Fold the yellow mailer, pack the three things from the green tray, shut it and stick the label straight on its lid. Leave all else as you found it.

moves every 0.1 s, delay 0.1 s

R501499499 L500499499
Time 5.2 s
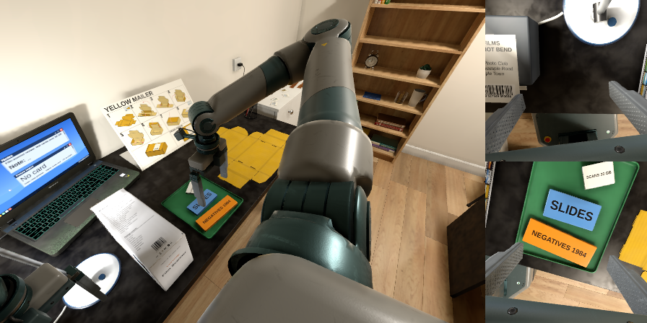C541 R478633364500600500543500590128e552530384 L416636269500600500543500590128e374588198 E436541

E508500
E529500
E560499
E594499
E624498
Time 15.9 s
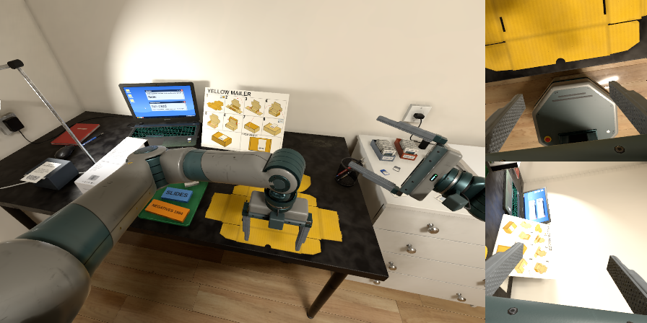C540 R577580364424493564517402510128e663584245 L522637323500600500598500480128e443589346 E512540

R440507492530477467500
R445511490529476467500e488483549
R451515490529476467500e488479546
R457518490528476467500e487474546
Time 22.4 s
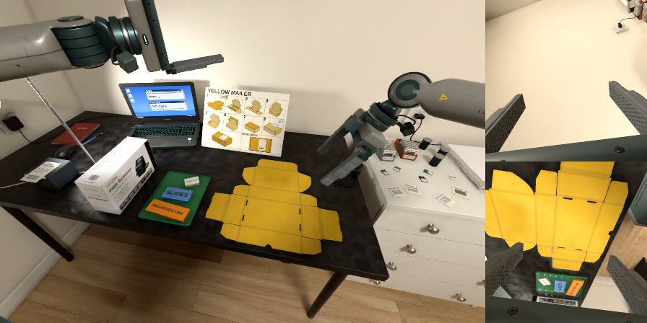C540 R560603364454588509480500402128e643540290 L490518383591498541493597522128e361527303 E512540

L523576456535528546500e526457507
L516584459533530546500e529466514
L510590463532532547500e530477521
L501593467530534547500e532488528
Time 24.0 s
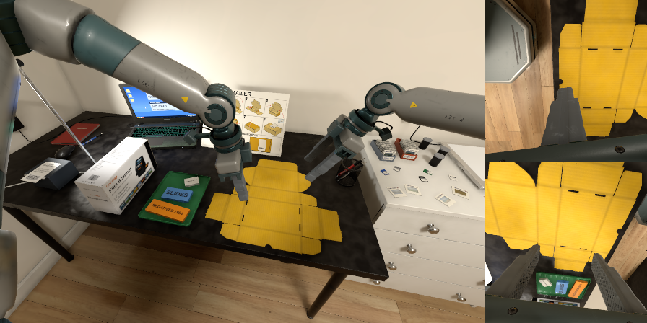C540 R547613371454588509482500402079e633544300 L504616337514599498508501600000e422505335 E512540

R456552522e462529533 L513545470504513515500e571519519
R472537513 L509529480
R485520506
hold
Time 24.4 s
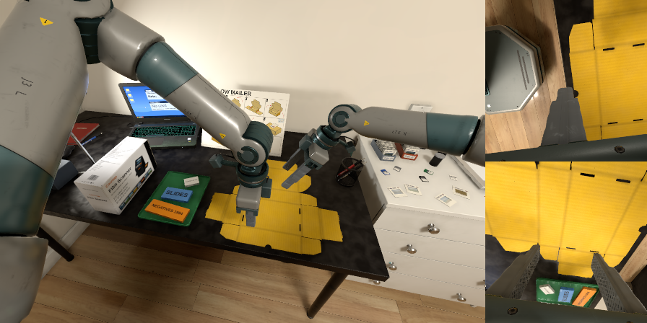C540 R536627376454588509482500402079e623551308 L508627330500600500519500598000e440509339 E512540

hold
hold
hold
hold
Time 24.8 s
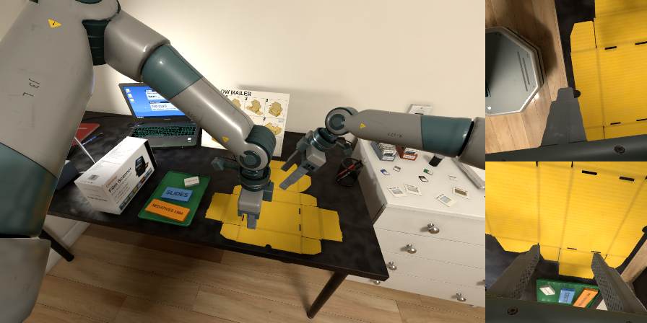C540 R536627376454588509481500402079e623551308 L508628329500600500519500598000e441509340 E512540

hold
L499499498
hold
R500499499
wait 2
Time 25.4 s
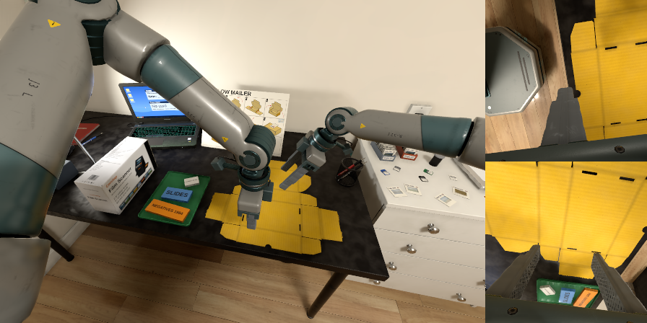C540 R536627376454588509481500402079e623551308 L508628329500600500519500598000e441509340 E512540

hold
R500504499e499508501 L499504499e501507501
R500512499e499516501 L499512499e501515501
R500522499e499525501 L499522499e502524502
R500530499e498530502 L500530499e503531503
R499531499e498531502 L500531499e503533503
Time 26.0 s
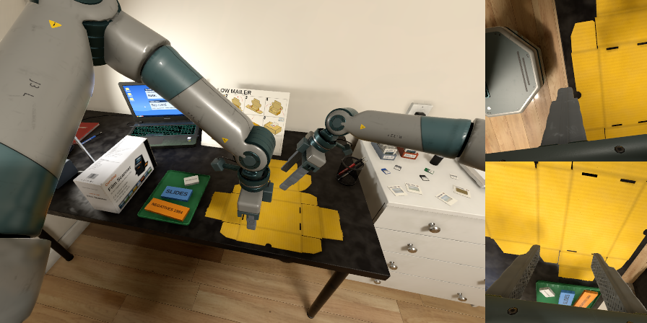C540 R536628377454588509481500402079e623552308 L508628329500600500519500598000e441509340 E512540

R499528499e498529501 L500528499e502531502
R499525499e498528501 L499525499e500528501
R499524499e498527501 L499524499e500528501
R500523499e498527501 L499524499e500527500
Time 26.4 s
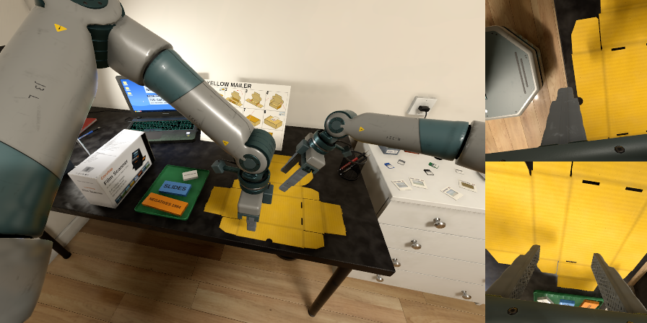C540 R536630376454588509481500402079e623554308 L508630329500600500519500598000e441511340 E512540

R500523499e499528501 L500524499e500528500
R500520499e499526501 L500520500e499526499
L500513499e499519499
hold
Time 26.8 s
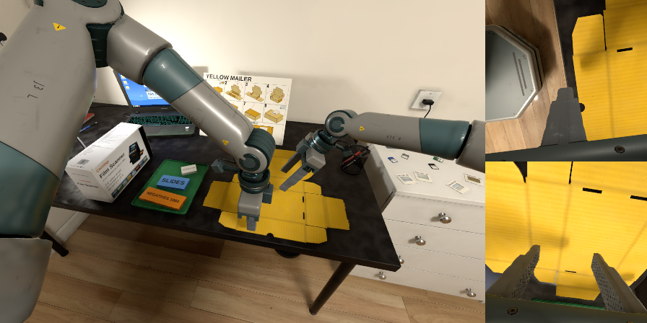C540 R536629376454588509481500402079e623553308 L508629329500600500519500598000e441510340 E512540

L499501499
R499500499
hold
hold
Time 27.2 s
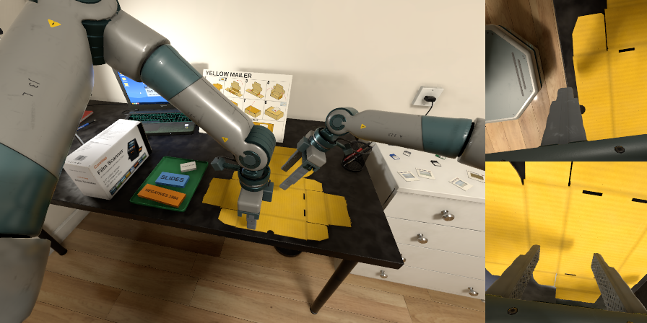C540 R536628377454588509481501402079e623552308 L508628329500600500519500598000e441509340 E512540

R500514499 L500511499500500501500
R500527499 L500521499
R500534499500501501500 L500530499e507529513
R500531499 L500530500e500537515
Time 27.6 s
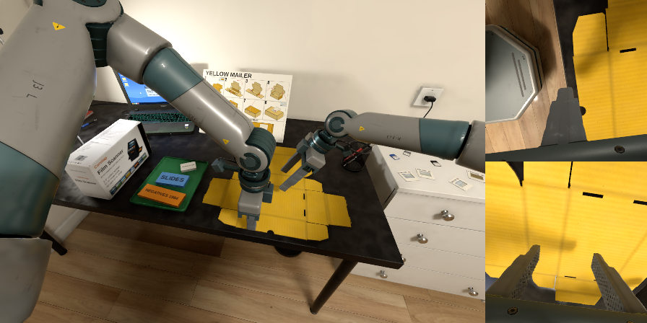C540 R536631377454588509481500402079e623554308 L508630329500600500519500598000e442511341 E512540

R500525499 L500523500
R500520498500500500500
R499513499
hold
